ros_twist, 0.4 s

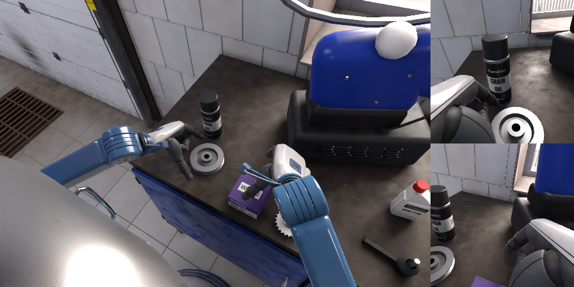R 515 -80 988, 1 46 -89, 100 0 1, 93, tips 21 -11 176, 22 144 177, 9 62 106, -14 57 94, -30 55 85. L 508 153 928, 16 -45 -88, -94 -34 0, 100, tips 21 16 175, 21 -148 176, 9 -62 106, -14 -57 94, -31 -55 85. Camera 156 -217 1673, 46 36 -81, 52 -85 -9

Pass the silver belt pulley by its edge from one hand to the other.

right_twist: {linear: {x: 0.000, y: -0.001, z: 0.000}, angular: {x: 0.00, y: 0.00, z: 0.00}}
right_gripper: {position: 0.093}
right_thumb: {thumb_x: 0.000, thumb_y: 0.000, thumb_z: 0.000}
right_index: {index_x: 0.000, index_y: 0.000, index_z: 0.000}
right_middle: {middle_x: 0.000, middle_y: 0.000, middle_z: 0.000}
right_ring: {ring_x: 0.000, ring_y: 0.000, ring_z: 0.000}
right_little: {little_x: 0.000, little_y: 0.000, little_z: 0.000}
left_twist: {linear: {x: 0.030, y: -0.018, z: -0.005}, angular: {x: 0.00, y: -0.01, z: 0.65}}
left_gripper: {position: 0.100}
left_thumb: {thumb_x: 0.000, thumb_y: 0.000, thumb_z: 0.000}
left_index: {index_x: 0.000, index_y: 0.000, index_z: 0.000}
left_middle: {middle_x: 0.000, middle_y: 0.000, middle_z: 0.000}
left_ring: {ring_x: 0.000, ring_y: 0.000, ring_z: 0.000}
left_little: {little_x: 0.000, little_y: 0.000, little_z: 0.000}
